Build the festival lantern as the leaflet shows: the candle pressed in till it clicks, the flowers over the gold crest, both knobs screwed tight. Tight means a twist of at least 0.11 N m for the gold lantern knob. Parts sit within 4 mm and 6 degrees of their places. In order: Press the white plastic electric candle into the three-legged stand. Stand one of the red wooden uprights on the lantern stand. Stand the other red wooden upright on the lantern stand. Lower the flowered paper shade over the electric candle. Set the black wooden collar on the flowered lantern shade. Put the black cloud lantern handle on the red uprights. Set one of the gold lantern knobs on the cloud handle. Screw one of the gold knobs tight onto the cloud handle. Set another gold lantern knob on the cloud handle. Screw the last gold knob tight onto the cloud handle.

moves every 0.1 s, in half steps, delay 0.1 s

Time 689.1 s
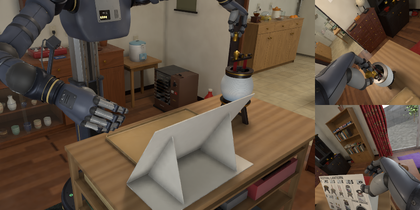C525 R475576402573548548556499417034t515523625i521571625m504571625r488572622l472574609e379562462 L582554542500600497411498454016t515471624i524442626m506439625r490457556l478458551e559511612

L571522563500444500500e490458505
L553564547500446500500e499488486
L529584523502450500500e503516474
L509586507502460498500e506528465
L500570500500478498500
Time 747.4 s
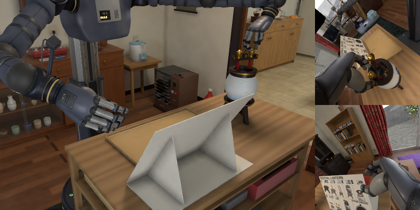C525 R476576402573548549556499417034t515523625i521571625m504571625r488572622l472574609e379562462 L604572556500600500580500560042t515482624i524424625m506424625r491460565l479461560e560527609

L517460550500446500500m500497500
L521472568498436500500
L524484574498432500500
L526492576500432500500
L526496572500434500500
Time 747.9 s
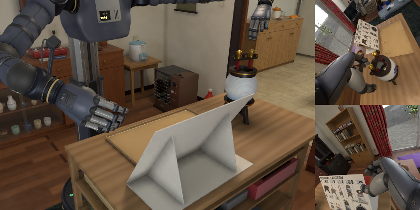C525 R476575402573548549556499417034t515523625i521571625m504571625r488572622l472574609e379562462 L609562569500600500541500591060t515491625i524416626m506416625r491460565l479461560e558524633

L523498564498440500500
L520498556500450500500
L517498548500468500500e480492538
L514500541500484500500e488492521
L508504523e495496509
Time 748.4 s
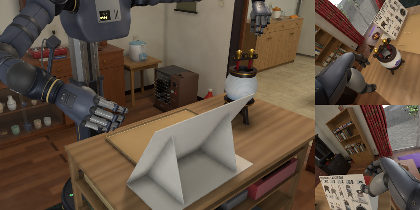C525 R476575402573548549556499417034t515523625i521571625m504571625r488572622l472574609e379562462 L615561586500600500493500600060t515491625i524416626m506416625r491460565l479461560e550523652

Le498498502
hold
hold
hold
hold
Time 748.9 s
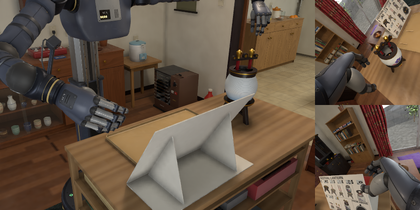C525 R476576402573548548556499417034t515523625i521571625m504571625r488572622l472574609e379562462 L616561589500600500490500600060t515491625i524416626m506416625r491460565l479461560e550523653

hold
hold
hold
hold
hold
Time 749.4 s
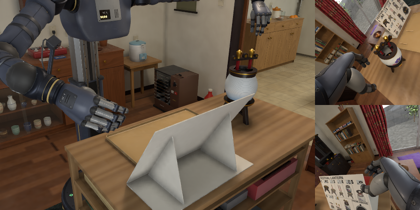C525 R476576402573548548556499417034t515523625i521571625m504571625r488572622l472574609e379562462 L616561589500600500491500600060t515491625i524416626m506416625r491460565l479461560e550523653

hold
hold
hold
hold
hold
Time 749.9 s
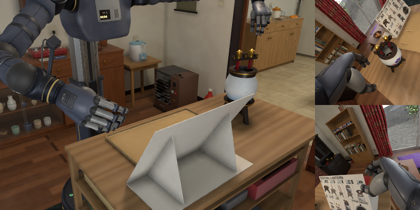C525 R476576402573548548556499417034t515523625i521571625m504571625r488572622l472574609e379562462 L616561589500600500491500600060t515491625i524416626m506416625r491460565l479461560e550523653

done
